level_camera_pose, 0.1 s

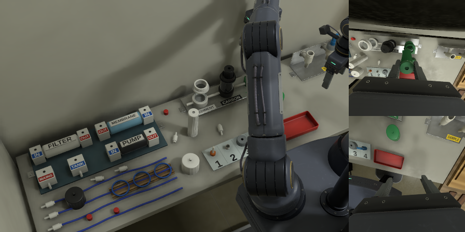R 510 1057 944, 0 100 -1, 72 0 70, 80. L 279 1027 1094, -1 100 -1, 91 1 41, 35. Base. Camera 1281, 0 80 60, 100 0 0
R628764486500600499572500570080 L570757524499600499591501541035 B500500500

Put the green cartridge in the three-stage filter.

L572758526500600500591500541026
